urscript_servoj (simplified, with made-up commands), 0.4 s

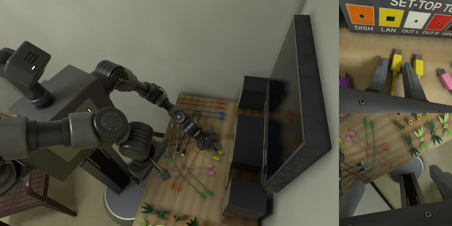R joints 147 -11 -131 96 -28 49 -155, 456 35 467, 0 0 -100, 0 -100 0, 110. L joints -4 33 -13 97 -7 -39 -139, 531 402 23, 75 6 -66, 8 -100 1, 25. Torso joints 856. Base. Camera 692 -75 1084, -42 43 -80, 82 55 -13
right: servoj([2.5585, -0.1962, -2.2932, 1.6821, -0.4892, 0.8630, -2.7046])
right: rq_move(0)
left: servoj([-0.0747, 0.5685, -0.2189, 1.6933, -0.1208, -0.6840, -2.4228])
left: rq_move(196)
set_torso([0.856])
set_base([0.000, 0.000, 0.0000])

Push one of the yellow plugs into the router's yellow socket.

right: servoj([2.5541, -0.2001, -2.2966, 1.6731, -0.4891, 0.8674, -2.7079])
left: servoj([-0.0364, 0.5542, -0.2349, 1.6252, -0.1199, -0.6531, -2.4331])
